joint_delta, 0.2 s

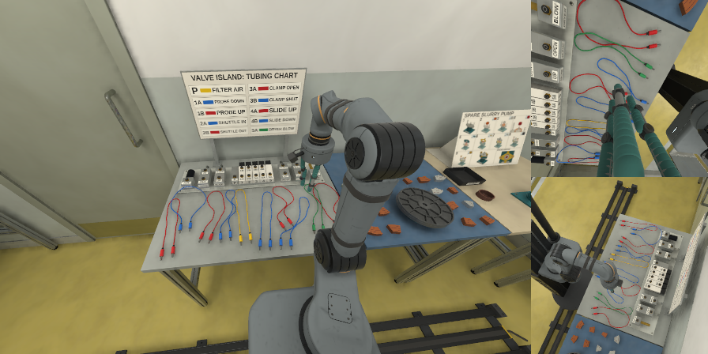R joints 18 -19 0 105 -27 89 4, 480 -44 172, 0 -1 -100, -49 -87 1, 28. Torso joints 629. Base. Head -5 44. Camera 22 162 667, 72 -6 -69, -9 -100 0

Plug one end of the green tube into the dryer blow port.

R500500499488493517493500 T476
